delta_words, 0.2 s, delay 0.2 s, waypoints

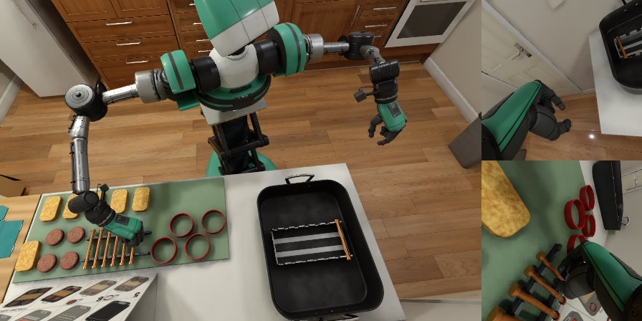R -389 808 161, -14 87 -48, 97 21 10, 5, tips 15 32 124, 15 62 126, 6 43 74, -10 40 66, -21 39 60. L 445 644 462, 0 100 0, -53 0 85, 10, tips 15 -29 124, 15 -64 125, 7 -44 74, -10 -40 66, -21 -39 59. Base. Camera 846, -2 86 51, 100 2 0

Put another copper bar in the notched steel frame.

R down 3 tipright 1 close 2t500502501i500497500m500500500r500500500l500500500 L left 1 down 1 away 1t500500500i500501500m500500500r500500500l500500500 B500500500
